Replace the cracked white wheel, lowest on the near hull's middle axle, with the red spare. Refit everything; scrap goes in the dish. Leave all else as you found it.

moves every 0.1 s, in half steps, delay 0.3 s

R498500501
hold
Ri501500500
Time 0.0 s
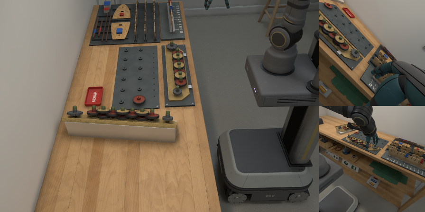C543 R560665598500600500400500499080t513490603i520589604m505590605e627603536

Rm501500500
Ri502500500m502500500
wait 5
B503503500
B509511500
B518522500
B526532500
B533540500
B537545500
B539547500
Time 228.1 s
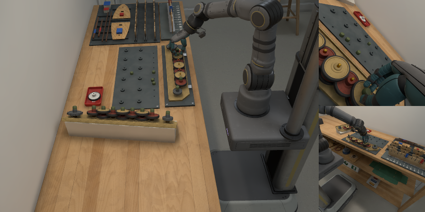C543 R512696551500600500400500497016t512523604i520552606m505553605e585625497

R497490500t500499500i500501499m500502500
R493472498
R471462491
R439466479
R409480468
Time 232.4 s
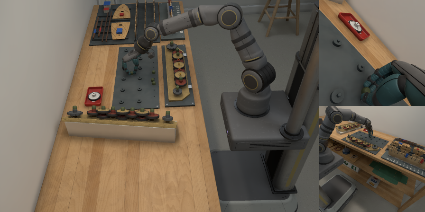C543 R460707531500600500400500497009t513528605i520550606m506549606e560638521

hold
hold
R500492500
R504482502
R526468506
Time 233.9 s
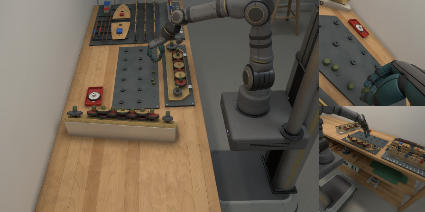C543 R491694538500600500400500497008t512528605i520550605m505548605e581626507

R567506513
R539508509
hold
hold
hold
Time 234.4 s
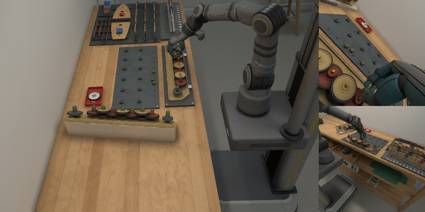C543 R511694542500600500400500497008t513528604i520550605m505548605e585625488

hold
R498502501
R500504503
R500506503
R500508503
R498508501
R498508501
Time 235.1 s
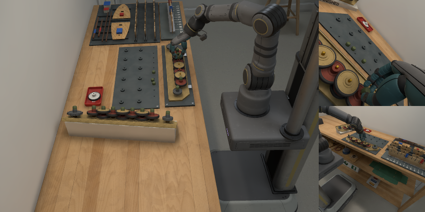C543 R513695542500600500400500496008t513528604i520550605m505548605e585625487

hold
hold
hold
Rt500504499
Rt500501500i500499500m500499500
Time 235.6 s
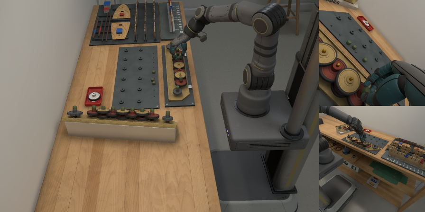C543 R513696542500600500400500497008t513528604i520550605m505548605e585625488

Rt500499500i500501500m500501500
Rt500499500i500502500m500502500
Rt500498500i500503500m500502500
Rt500498500i500503500m500503500
Rt500495500i500505500m500506500
Rt500497500
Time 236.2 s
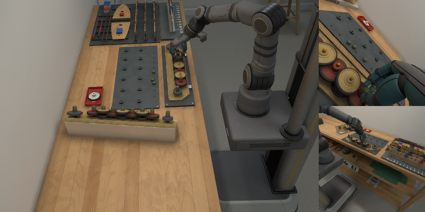C543 R513696542500600500400500497011t513527605i521551605m505550606e585625488

hold
Rt500499500
R497498500t500498500i500501500m500502500
R497484500
R490468498
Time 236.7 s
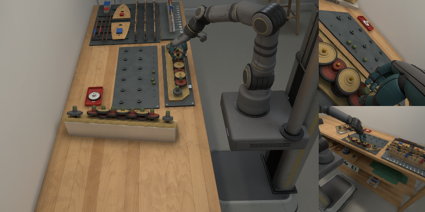C543 R513696542500600500400500497020t513523605i520556605m505556606e585625488

R463468487
R432482477
R407508469
R400530467
R402544466
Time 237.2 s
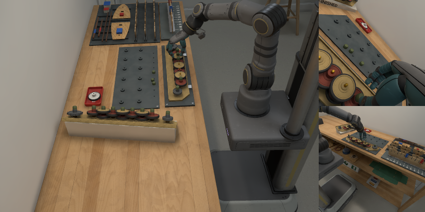C543 R509692541500600500400500497023t512521605i521557605m505558606e585625488

R409552468
R427550473
R447542482
R471526491
R486514496
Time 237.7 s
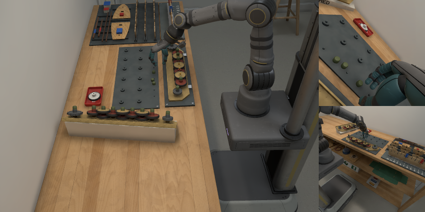C543 R488700533501600500400501497023t512521605i521557605m505558606e581626507

hold
hold
R500500500
hold
hold
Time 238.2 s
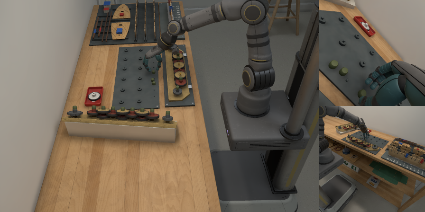C543 R485704532500600500400500497023t512521605i521557605m505558606e579627511

R500508500
R501516502
R501520502
R498516501
R498510501
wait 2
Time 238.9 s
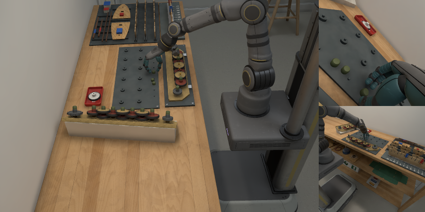C543 R485706532500600500400500497023t512521605i521557605m505558606e579627512

Rt500504500i499497500m500496500
Rt500506500i499495500m500494500
Ri500495500
Rt500505500i500495500m500494500
Rt500505500i500495500m500494500
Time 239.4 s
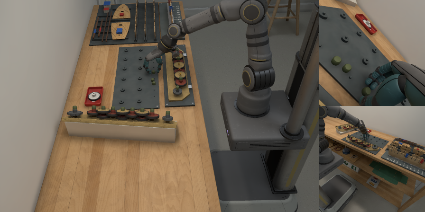C543 R485707532500600500400500497021t512522605i520556605m505556606e578628513

Ri500495500m500494500
Rt500500499i500494500m500499500
Rt500505498i500498499m500498498
Rt501508498m500497498
Rt501507499
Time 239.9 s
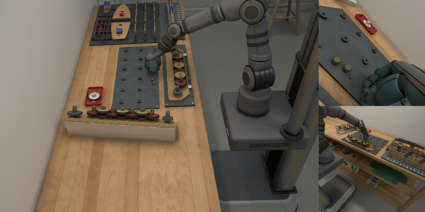C543 R485707532500600500400500497009t512527605i520549606m505549606e578628513

Ri499498499
hold
hold
R500490500
R503480500
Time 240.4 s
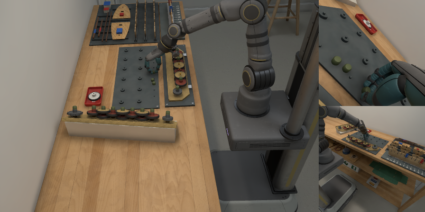C543 R485707532500600500400500497008t513528605i520550605m505549606e578628513

R524464500
R549456502
R578452501
R594454501t500506498e516496357
R601460500t500507498i499496499e510508359
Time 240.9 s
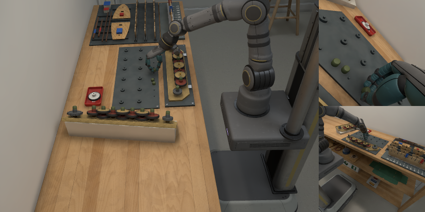C543 R487703532500600500400500497008t513528605i520550605m505549606e579627511

R598466503e510516383
R581480502e510514420
R559494502
R534502500
hold
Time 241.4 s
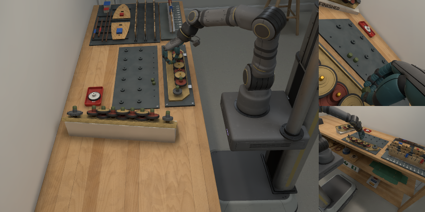C543 R507694533500600500400500497008t513529605i520549605m505549606e584626484

R504502502
hold
hold
hold
R500500503
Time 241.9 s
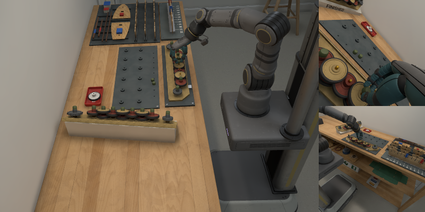C543 R513694533500600500400500497008t513529605i520549605m505549606e585628477

R500502503
R500506503
R501508502
R500510500
R498508501
R498506501
hold
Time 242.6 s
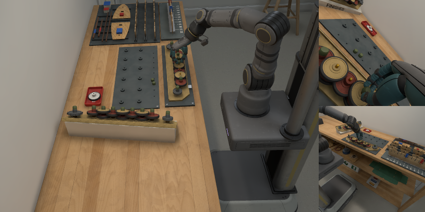C543 R513695533500600500400500496008t513529605i520549605m505549606e585627478

hold
hold
Rt500503499i500498499m500498499
Rt500499500i500499500m500499500
Ri500501500m500501500
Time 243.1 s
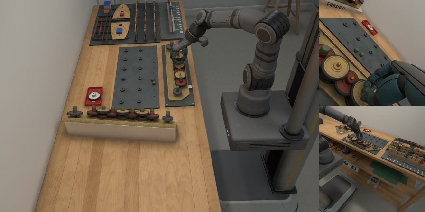C543 R513696533500600500400500497008t513529605i520549606m505549606e585627479

Rt500499500i500502500m500502500
Rt500498500i500503500m500503500
Rt500497500i500503500m500503500
Rt500495500i500506500m500506500
hold
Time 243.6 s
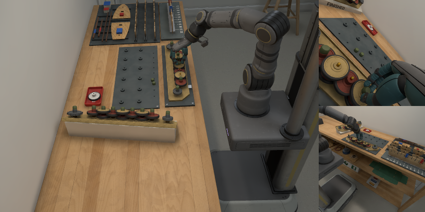C543 R513696533500600500400500497011t513527605i520551606m505550606e585627479

Ri500503500
hold
hold
hold
R497490500i500501500m500501500
R495474497
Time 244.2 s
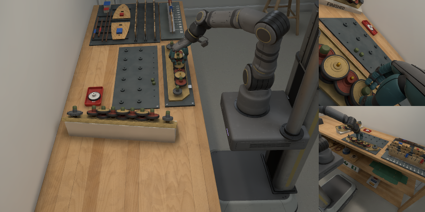C543 R513696533500600500400500497022t512522605i520557606m505557606e585627479

R475468487
R445478473
R417500458e487496522
R402522450
R400538449
R404550450500500500500
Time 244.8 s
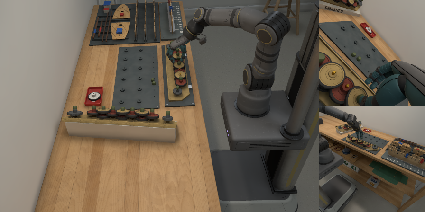C543 R510692531500600500400500497023t512522605i520558606m505558606e585627478

R419548459
R436536468500500503500
R455522478500500506500
R473514487
R488508495
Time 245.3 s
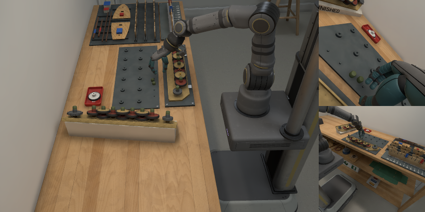C543 R490700521503600500400503497023t512522605i520558606m505558606e582625494

hold
hold
hold
R498508501
R496518501
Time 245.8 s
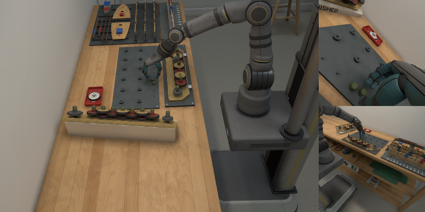C543 R485703518500600500400500497023t512522605i520558606m505558606e581626508

R496520501
R497518500
hold
hold
R498502501
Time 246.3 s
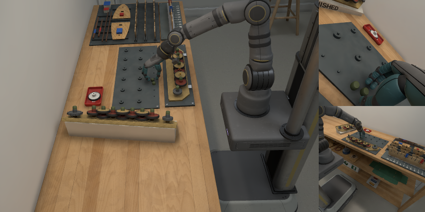C543 R484706518500600500400500497023t512522605i520558606m505558606e581627510

Rt500504500i500496500m500496500
Rt500506500i500494500m500494500
Rt500506500i500494500
R500500500t500506500i500494500m500494500
Rt500506500i500494500m500494500
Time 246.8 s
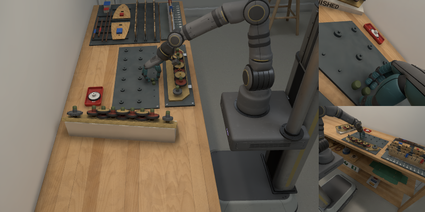C543 R484707518500600500400500497020t512523605i520556606m505556606e580627511

Rt500506500i500494500m500494500
Rt500503499i499497499m500498499
Rt501507497i499496498m500497498
Rt501508497
hold
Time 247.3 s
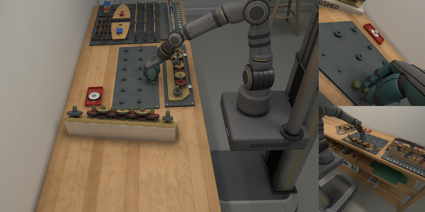C543 R484707518500600500400500497008t512528606i521549606m505549606e580627511

hold
R500492500
R501482502
R513472502
R528470508e509488413
